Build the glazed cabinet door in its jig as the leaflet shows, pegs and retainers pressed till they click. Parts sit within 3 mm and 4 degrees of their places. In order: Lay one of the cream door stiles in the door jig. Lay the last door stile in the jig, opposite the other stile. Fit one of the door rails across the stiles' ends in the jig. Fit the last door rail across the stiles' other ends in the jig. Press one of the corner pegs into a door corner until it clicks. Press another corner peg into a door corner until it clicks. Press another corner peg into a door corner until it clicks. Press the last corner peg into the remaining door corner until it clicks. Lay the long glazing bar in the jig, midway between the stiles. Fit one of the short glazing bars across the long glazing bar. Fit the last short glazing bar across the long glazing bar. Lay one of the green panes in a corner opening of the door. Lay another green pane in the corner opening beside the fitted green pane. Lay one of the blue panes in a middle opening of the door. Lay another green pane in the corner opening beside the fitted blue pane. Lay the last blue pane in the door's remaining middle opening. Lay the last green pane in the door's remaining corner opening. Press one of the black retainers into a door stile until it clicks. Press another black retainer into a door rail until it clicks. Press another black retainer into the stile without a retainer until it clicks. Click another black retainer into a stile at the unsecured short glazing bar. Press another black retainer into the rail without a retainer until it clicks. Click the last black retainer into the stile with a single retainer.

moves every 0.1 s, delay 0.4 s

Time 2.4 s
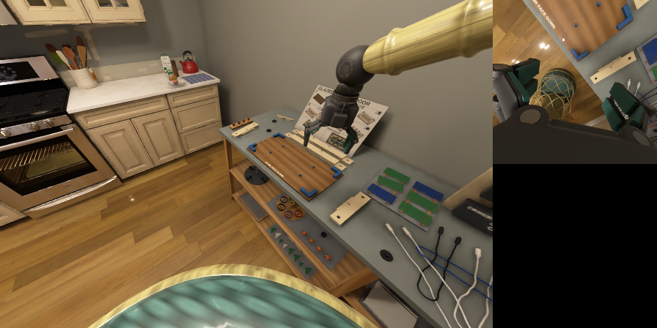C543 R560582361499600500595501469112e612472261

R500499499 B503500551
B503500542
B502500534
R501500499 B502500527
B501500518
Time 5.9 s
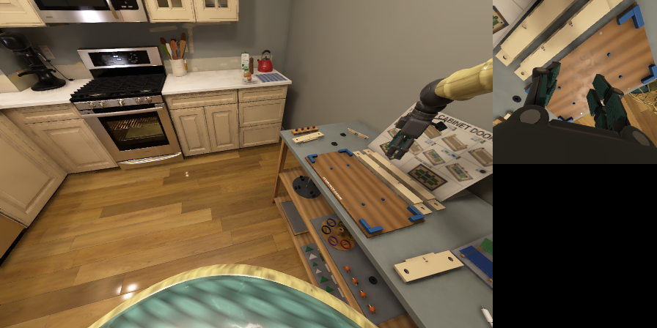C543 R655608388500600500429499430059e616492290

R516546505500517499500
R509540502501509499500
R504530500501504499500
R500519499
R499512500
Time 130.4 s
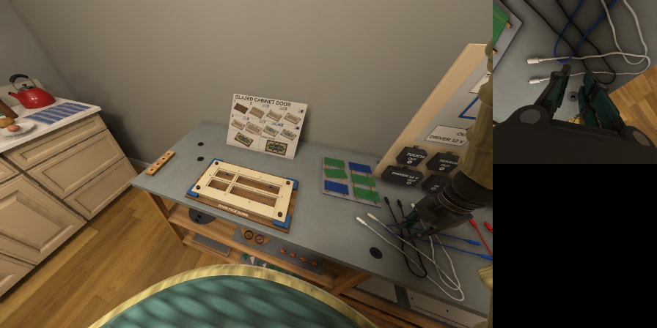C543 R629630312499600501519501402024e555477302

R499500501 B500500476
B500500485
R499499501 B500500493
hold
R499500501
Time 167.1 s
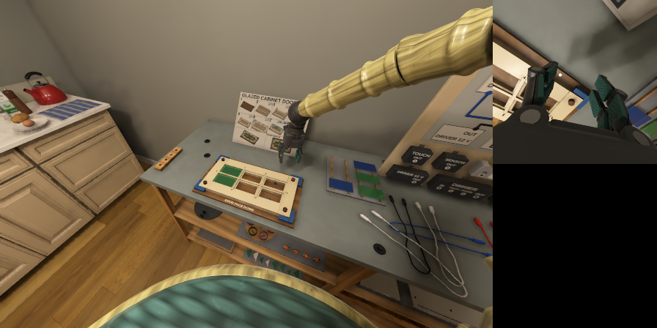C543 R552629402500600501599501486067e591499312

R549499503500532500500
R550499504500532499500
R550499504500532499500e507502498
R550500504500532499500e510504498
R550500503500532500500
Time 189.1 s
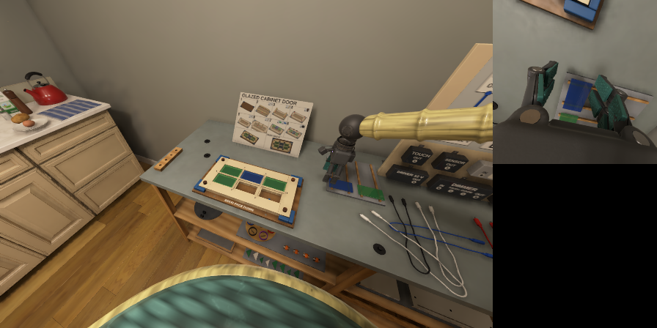C543 R590631376499600501535499594067e648523283

R502508500
R500504500
hold
hold
hold
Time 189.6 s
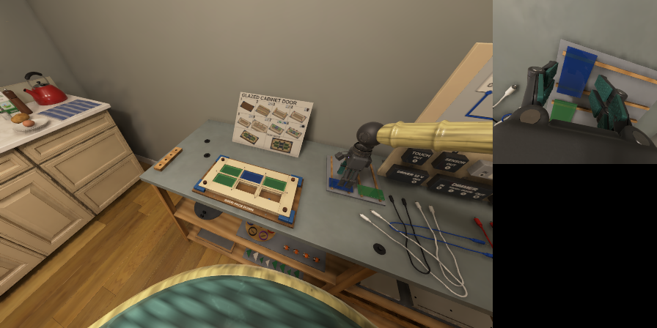C543 R606638376499600501534500594067e654528278

hold
hold
R499499500
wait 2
R499505500
R499510500e502507503
R499512501
R499511500
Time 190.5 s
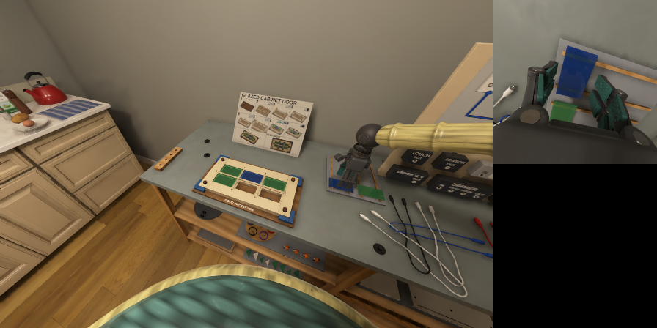C543 R606639376500600501534499594067e654529278

R499508500
R499505500
R499503500
hold
hold
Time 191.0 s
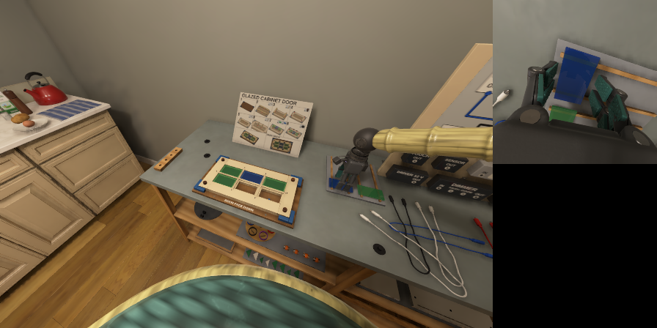C543 R606644376500600501534500594067e654532280

R500499500500500500478
hold
hold
hold
hold
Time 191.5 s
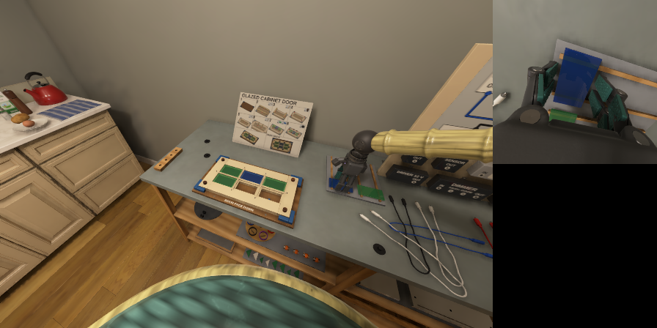C543 R606646376500600501534499594067e654532281

hold
R499492500
R497483500
R489473499e497488495
R477467499e494485498
R461471498e487482507
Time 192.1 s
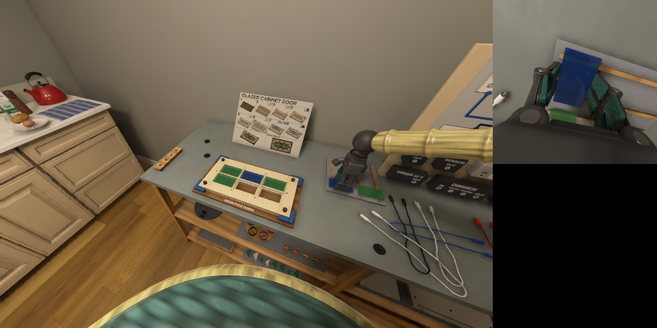C543 R606645376500600501534499594057e654532281

R448479498e480481516
R441489497e476484522
R440495497500501500500e475487525
R440498497e473489527
R440500497e471490528
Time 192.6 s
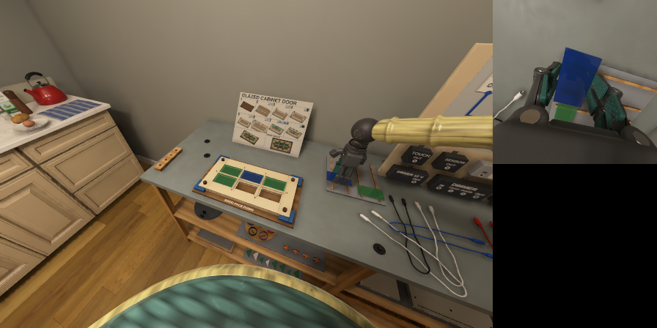C543 R596632376500600501535499594057e651525280

R439500496500501501500e469491527
R439499497e466492528
R440499497e464493528
R441500497e463493527
R440500497500501501500e461495526
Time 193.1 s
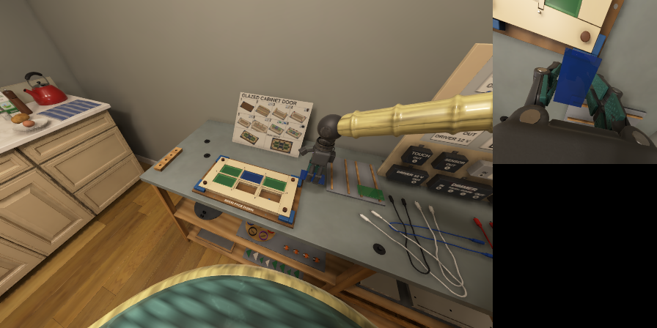C543 R561629374500600501536499593057e632516297

R439500497e459496526
R440502496e456498526
R441504497e456499524
R445508497500501500500e458503523
R452513498
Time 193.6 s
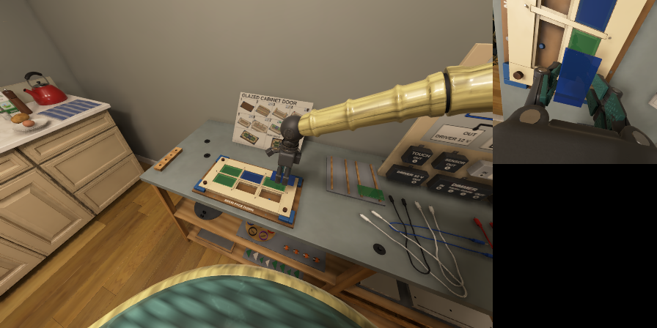C543 R531629372500600501537499593057e615513309

R466517498
R480518499
R491515499
R497511500
R500505500
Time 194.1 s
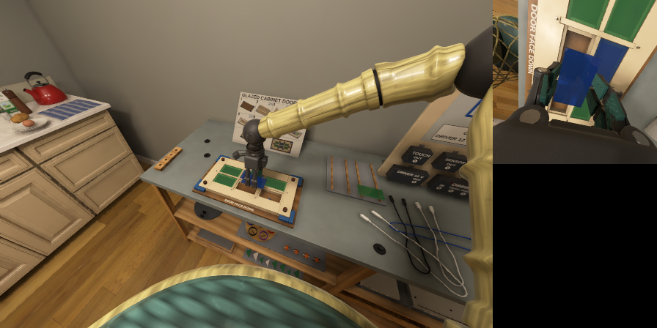C543 R499634370500600500538500593057e588514324

hold
hold
hold
hold
hold
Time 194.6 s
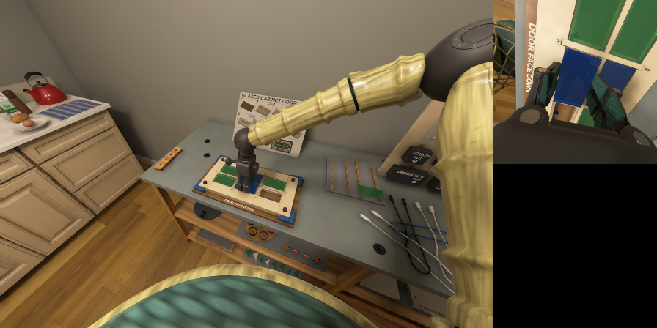C543 R495640370500600500538500593057e585516326

R500500500
hold
hold
R500500500
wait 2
R500500500500500501500
R500501500e505504501
R500503499
R500504499
R500503500
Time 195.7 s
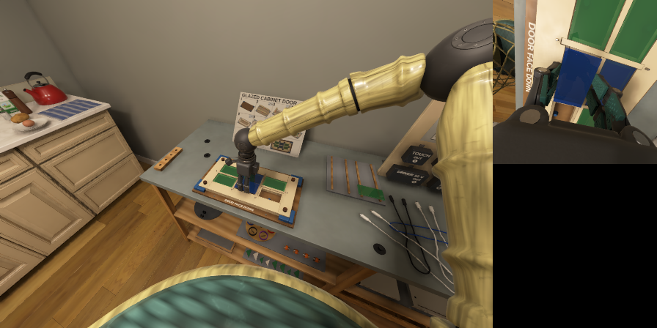C543 R495640370500600500538500593057e585516326

R500503500
hold
hold
R500500500
hold
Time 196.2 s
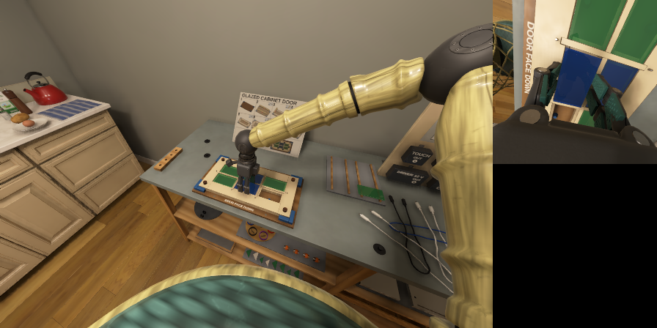C543 R495642370499600500538500593057e586518327

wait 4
R499500500501500500510
hold
hold
hold
R501495499
R502488499
R509480500
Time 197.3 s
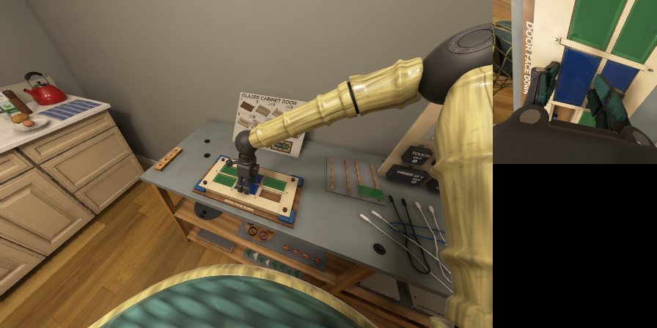C543 R495642370499600501538500593067e586517327

R522475499
R537476498e537490479
R551482498e546495476
R558491498e548498474
R559496498499499500500e546501473
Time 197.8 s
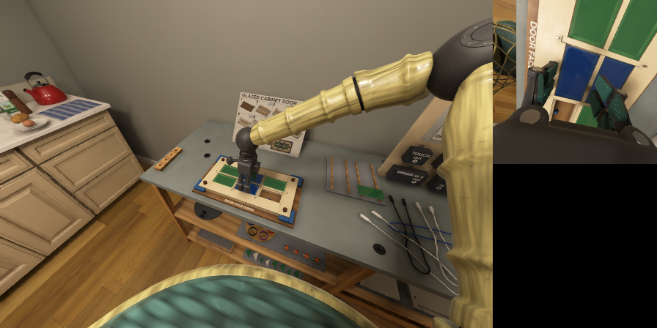C543 R498636370499600501538499593067e591512322

R559498498e544503472
R560499498e542504472
R560500498e541505471
R560500497e539506469
R559500498500499499500e537507468
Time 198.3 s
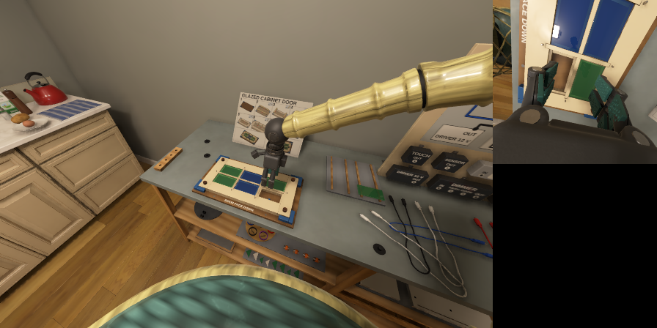C543 R527629369498600501537500593067e616512308

R559500498e534508468
R560500498e533509468
R559500498e531510468
R559500498500499499500e528510468
R559499498e526511469
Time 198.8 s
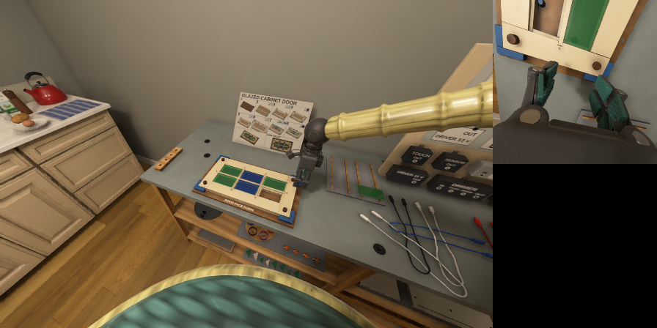C543 R560629368498600501536499593067e638516290

R559499499e524511470
R560500499e522512471
R559501498e519512472
R559502498500499499500e517513474
R556505498e515514478
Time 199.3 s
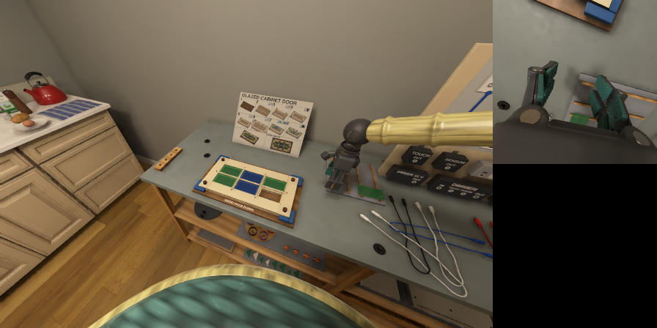C543 R589629367499600501535499594067e651521276

R552510498e513514483
R542514499e509512490
R527517500e506511496
R515517500e503509501
R505512500e501506503
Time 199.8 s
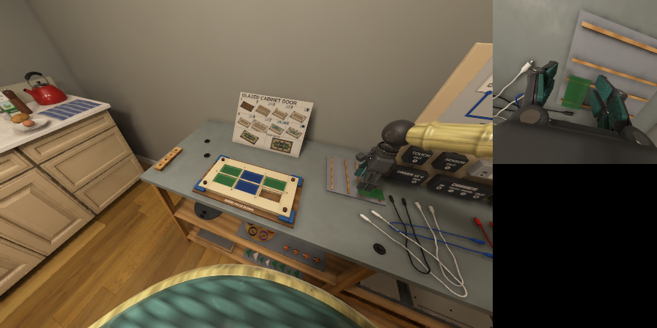C543 R624631365499600501534499594067e663530259

R500507500
hold
hold
hold
hold
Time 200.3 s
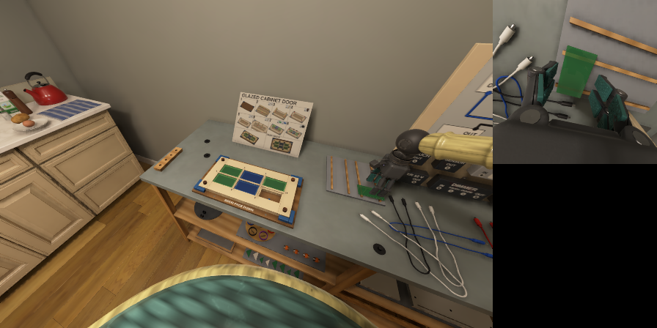C543 R636639365499600501534499594067e665534258

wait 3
R499504500
R499509500
R499511500
R499510501
R499508500
R499506500
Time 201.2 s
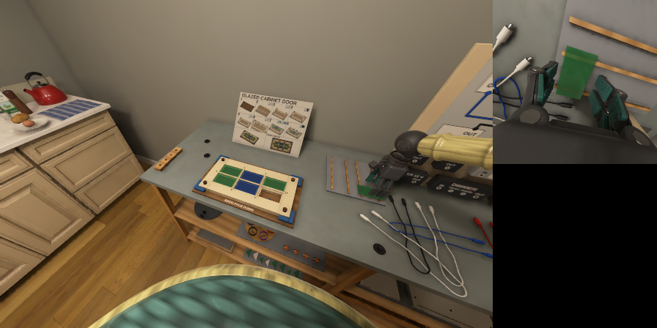C543 R635640365500600501534499594067e665534259

R500503500
R500501500
hold
R499500499499500500478
hold
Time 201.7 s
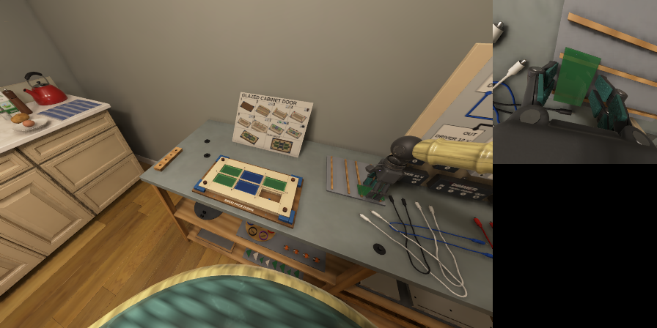C543 R635645365500600501534499594067e665536261

hold
hold
hold
hold
R499491500
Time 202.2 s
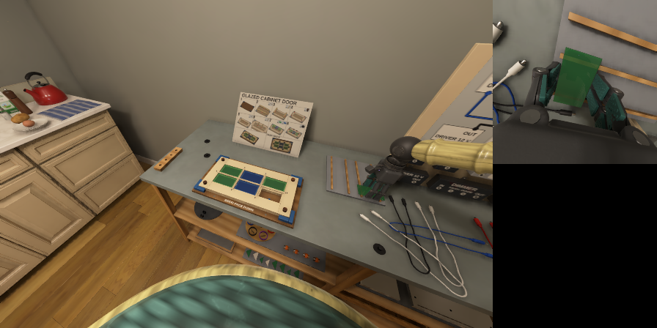C543 R635645365500600500534500594057e665536261

R497482500e501495493
R488472500e499490494
R476467499e495484497
R459470499e490481505
R446480497e487482513
R440489497500501500500e485483519
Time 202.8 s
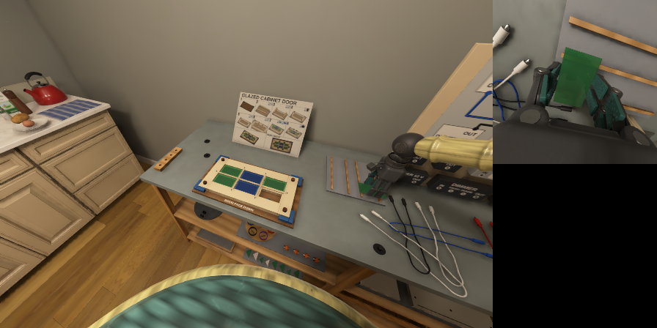C543 R634641365499600500534500594057e665535260

R438495498e483484523
R438498497e481486526
R438499497e479487528
R438500497500501501500e476488531
R437500497e474488532
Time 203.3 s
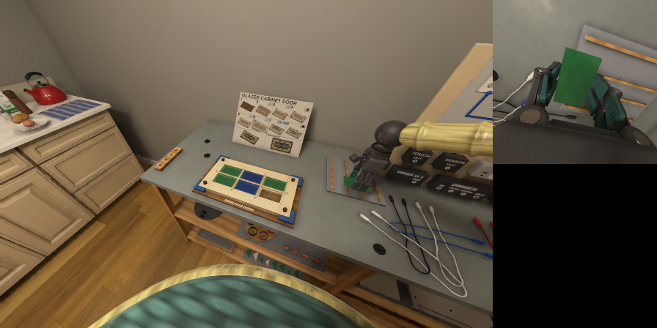C543 R606629364500600501535499594057e658523266

R437500497e471488533
R437500497500501501500e469489533
R438500497e466491534
R438500497e464491534
R438501498e461492534
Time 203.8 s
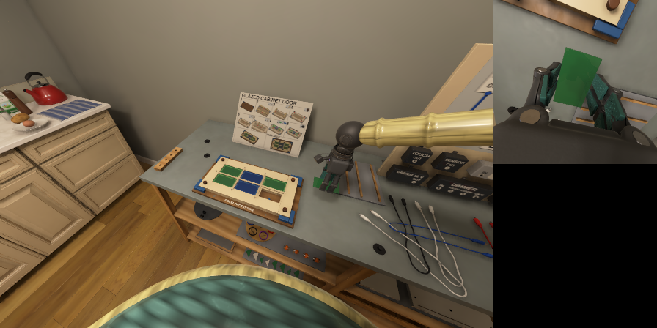C543 R575629362500600501536499593057e647517279

R439504498500501501500e460494533
R442509498e460498533
R449513498e462502531
R463517498e472506524
R477520499e481509519
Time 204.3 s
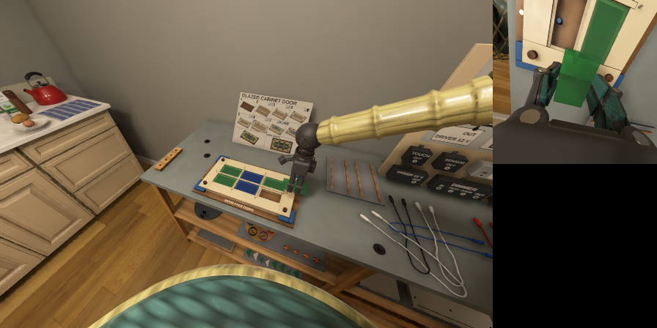C543 R539630361500600501538500593057e623510301

R490517500e490509512
R497511500500500500500e496506506
R499505499e499503503
Re499501501
hold
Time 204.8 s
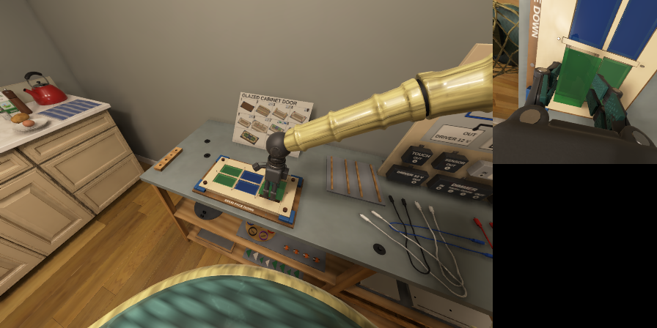C543 R521638360499600500538500593057e610512312

hold
hold
hold
R500500500
R501500500
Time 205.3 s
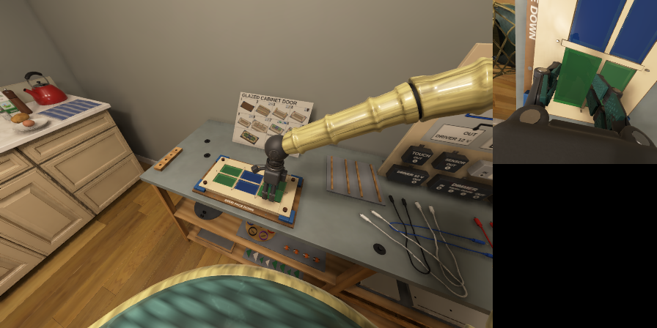C543 R521640359499600500538500593057e609514314

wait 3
R499501500
R500502500
R500502500
R500502500
R500503500
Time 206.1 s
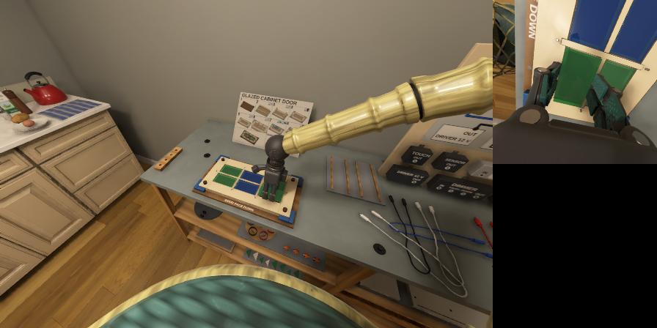C543 R521640360499600500538500593057e609514314

R500503500
R500502500
hold
hold
R500501500500500500510
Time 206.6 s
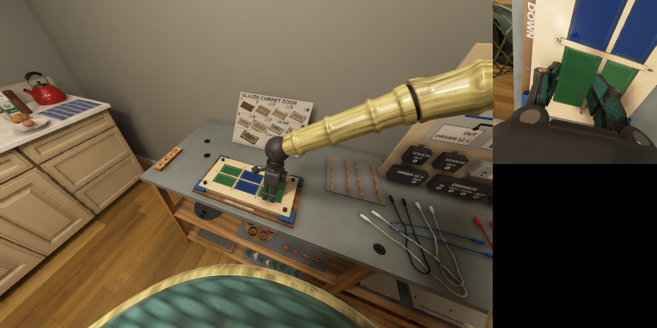C543 R521642360499600500538500593057e609514315

hold
hold
hold
R500495499
R501487498
R508479494
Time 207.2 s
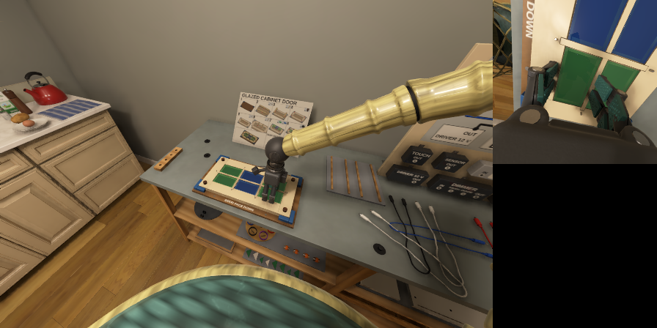C543 R521642360499600500538500593067e608515315

R521474488e523487476
R535476480e536488466
R547483473e543491458
R553491469500500500461e546496454
R555496467e547500451
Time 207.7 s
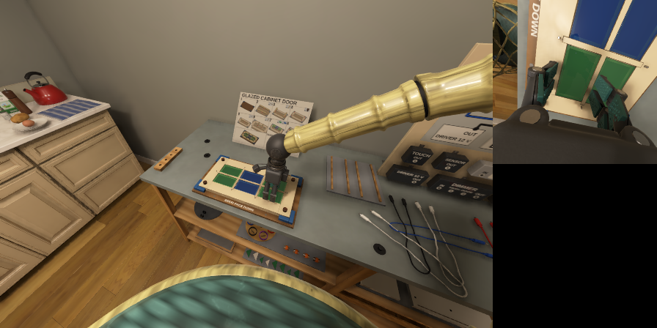C543 R524636358499600500538500593067e614510308

R555499467e545503449
R555500468499500499500e543507447
R555500468e542510444
R555500468e540512440
R556500467e538516436
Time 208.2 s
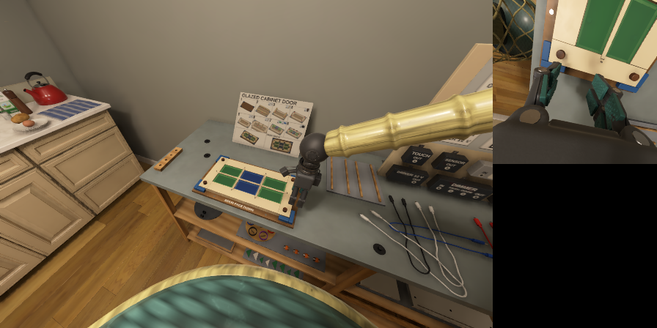C543 R550629343499600501538499593033e638508283

R555500467e536520433
R555501468e533526431
R555503468e529532429
R553509469e525538432
R548517472e520542441
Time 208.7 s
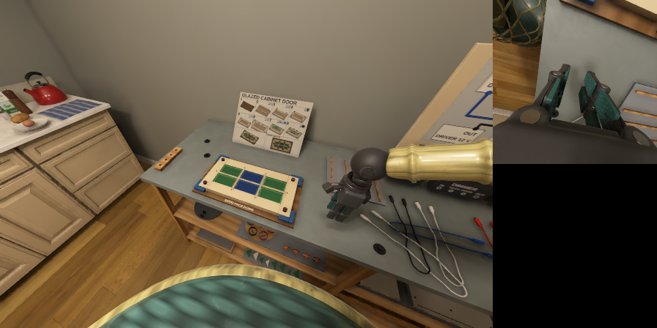C543 R581629325499600501538499593028e661517248

R537523478
R524526486
R512523493
R504516498
R501509500
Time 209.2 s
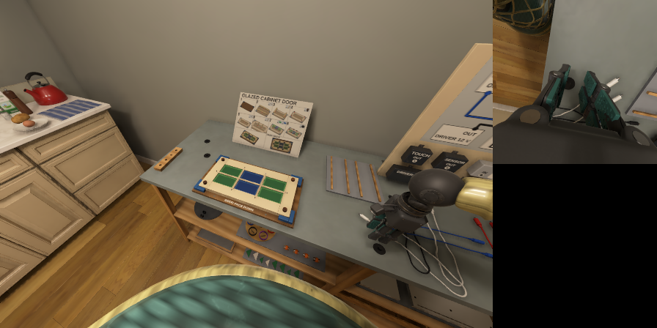C543 R606633311499600501538499593028e672534218

hold
hold
hold
hold
R499506500
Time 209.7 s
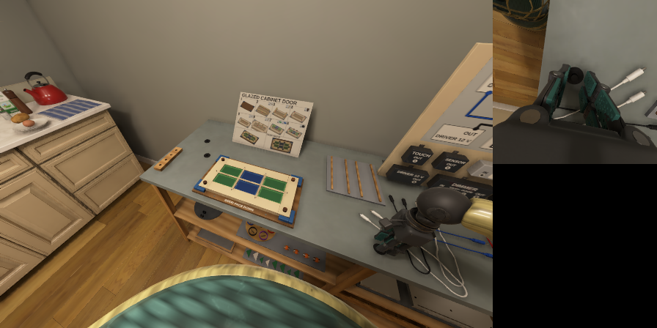C543 R613644306500600500538500593028e675541213

R499513500
R500513500
R500509500e502506502
R499505499e502506500
Re501502499
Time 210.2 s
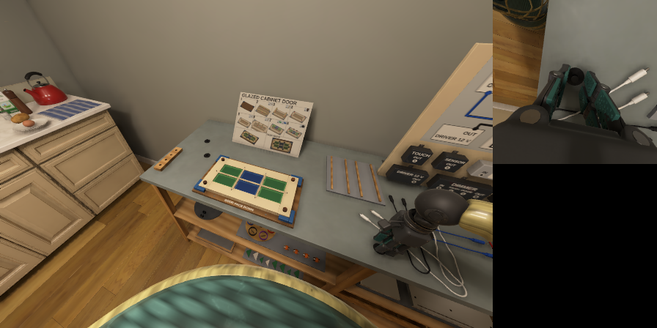C543 R613645306500600500538500593028e675541214

hold
R500499501500500500472
hold
R500500500
hold
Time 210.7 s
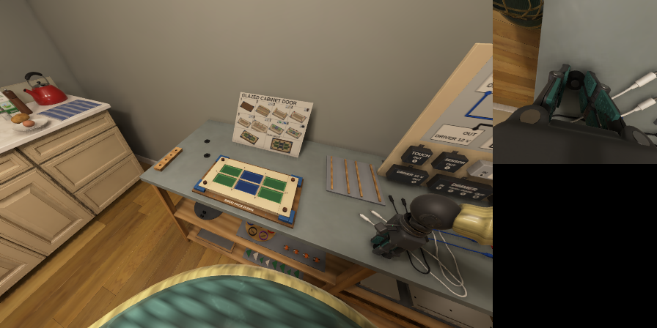C543 R613649306500600500538500593028e675543215

hold
hold
R499492500
R498483500
R494472502
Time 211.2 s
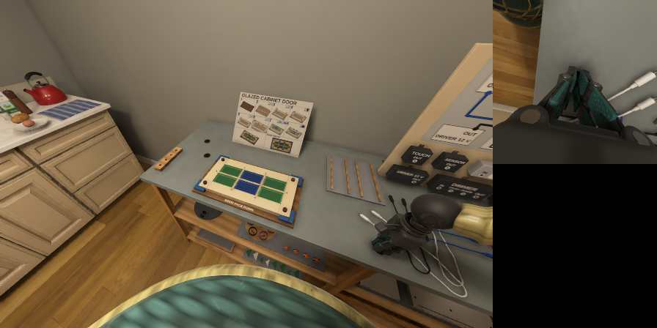C543 R614649306500600500538500593007e675543215

R487465506
R473465513e491470522
R459470518e485461542
R451481522e480458556
R447490524e476461564
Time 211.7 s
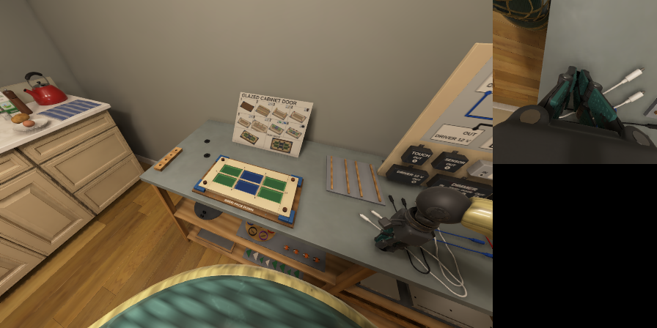C543 R611638308500600501538499593007e674538214

R445497525e473468566
R445499525e470474565
R445500525e467479563
R445500525e464482561
R445501524e462486558
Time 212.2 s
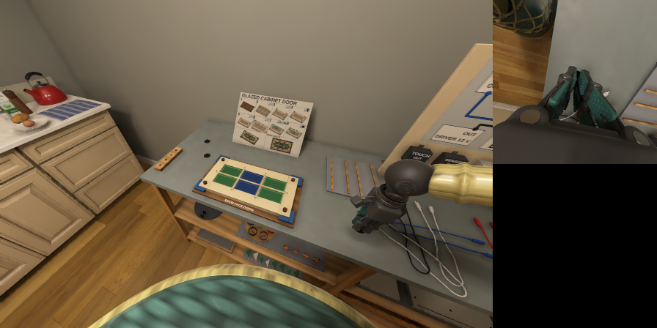C543 R588629317501600500538500593007e665520237

R445501525e460489555
R444501525e459492552
R445500525e458495549
R445500525e457497546
R445501525e456499543
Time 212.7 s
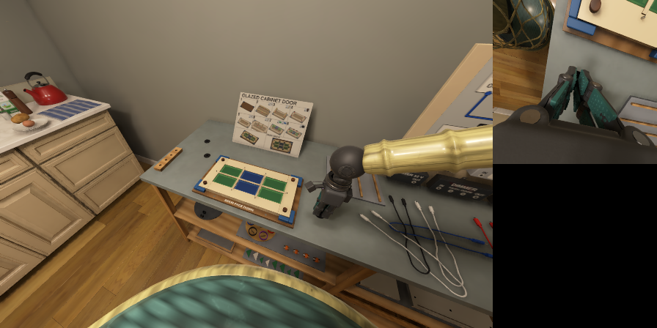C543 R559629331500600500538500593007e646508271

R445502525e455502541
R446503525e455504538
R449507523e457507535
R455511520e461509530
R467515515e470511524
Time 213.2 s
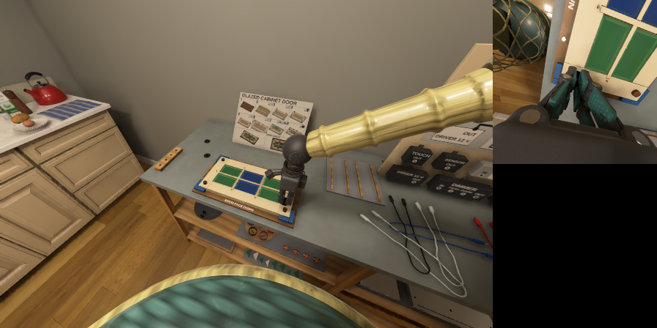C543 R526629345500600500538500593007e616505302

R478516510e479510518
R489514505e489508511
R496510502e496506506
R499505501
hold
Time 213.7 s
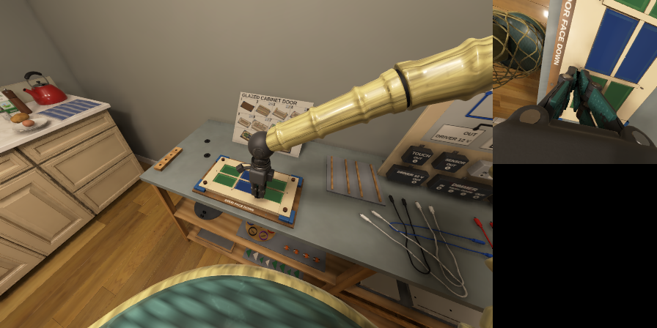C543 R505635354500600500538500593007e597509317

R500500500
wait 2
R500502500
R500504500
R500504500
R500504500
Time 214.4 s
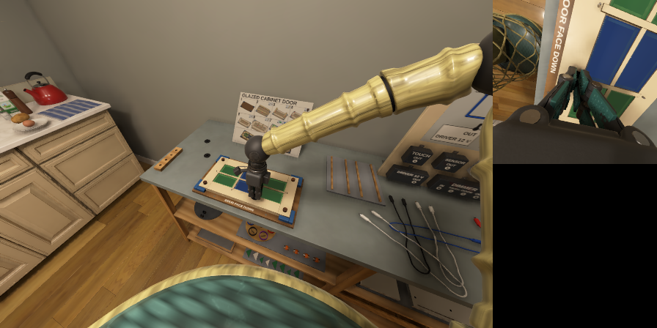C543 R504638355499600500538500593007e596511319

R499504500
R499504500
hold
hold
hold
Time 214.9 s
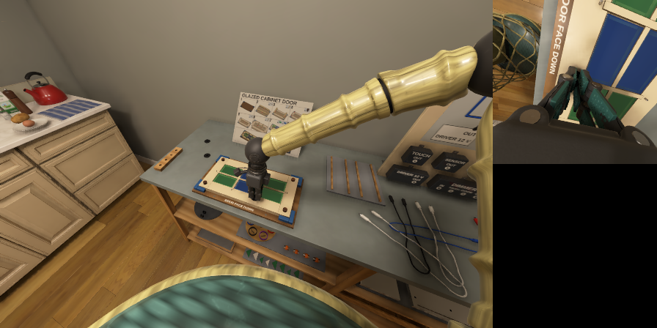C543 R504640355499600500538500593007e595512320

R500501500
R500503500
R500504500
R500506500
R500508500
R500510500
R500509500
R500507500
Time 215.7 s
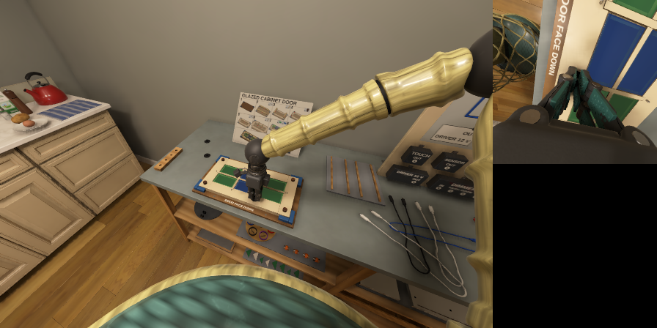C543 R504641355499600500538500593007e595512320

R500505500
R500503500
R500501500
Re501502501
hold
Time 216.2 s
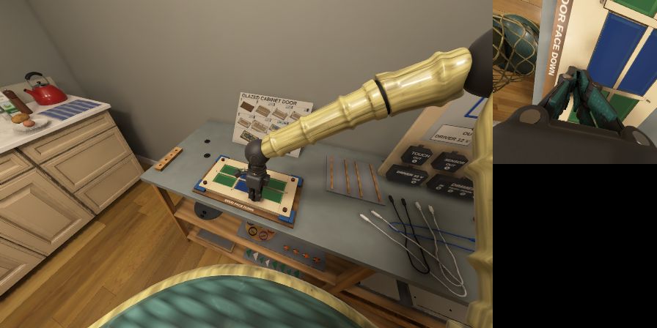C543 R504641355499600500538500593007e595512320

hold
R500501500500500500520
hold
hold
hold
R500497500
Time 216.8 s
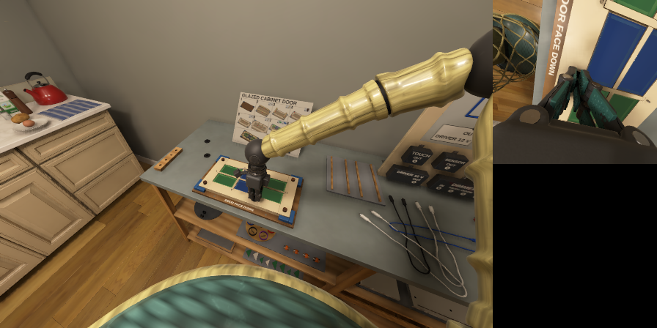C543 R504641355499600500538500593008e595512320

R500489500
R500481500
R499477499e506491491
R499479500e506493492
R500485501e504495495
